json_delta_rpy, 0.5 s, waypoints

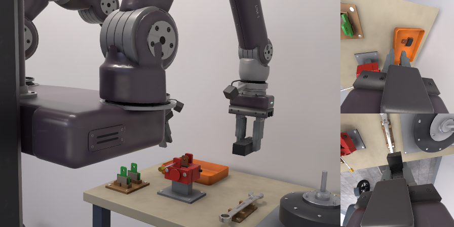R 415 -250 210, 0 1 -100, 1 -100 -1, 31. L 572 107 131, 40 -6 -92, 91 -6 40, 20. Base. Camera -443 -603 427, 81 56 -16, 57 -82 4

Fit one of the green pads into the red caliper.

{"right": {"position": {"x": -0.9, "y": 0.1, "z": 0.6}, "grip": 0.00}, "left": {"position": {"x": -101.8, "y": 44.9, "z": -19.8}, "rotation": {"roll": 4.0, "pitch": 23.3, "yaw": 5.1}}}
